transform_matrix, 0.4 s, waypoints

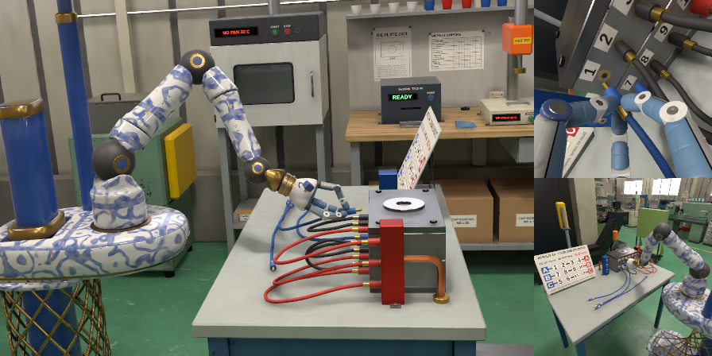R 648 12 951, 88 -11 -47, -47 5 -88, 8, tips 0 -14 142, 9 1 144, -12 2 145. Base. Camera 535 -1761 1525, -4 97 -26, 100 3 -6
matrix: -0.118 -0.468 0.876 0.648 -0.993 0.048 -0.108 0.012 0.008 -0.883 -0.470 0.951; gripper: 0.008; thumb: 0.000 -0.014 0.142; index: 0.009 0.001 0.144; middle: -0.012 0.002 0.145
base: 0.000 0.000 0.000

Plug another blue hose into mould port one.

matrix: -0.126 -0.565 0.815 0.656 -0.992 0.065 -0.108 0.009 0.009 -0.822 -0.569 0.953; gripper: 0.007; thumb: 0.000 -0.003 0.137; index: -0.014 -0.008 0.129; middle: 0.013 -0.008 0.129
